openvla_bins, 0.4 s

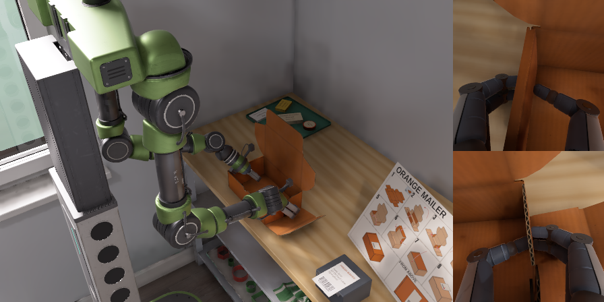R 227 199 1835, 59 37 72, 52 50 -69, 0, tips 0 -3 124, 12 10 131, -12 11 132. L 105 85 1995, 50 35 79, 58 54 -61, 12, tips 0 15 129, 12 -14 131, -12 -14 131. Base. Camera 1296, -6 -80 -60

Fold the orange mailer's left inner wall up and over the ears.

128 128 128 128 128 128 0 128 128 128 128 128 128 128 128 128 127 137 133 128 128 128 17 128 127 128 128 129 129 128 129 127 128 128 128
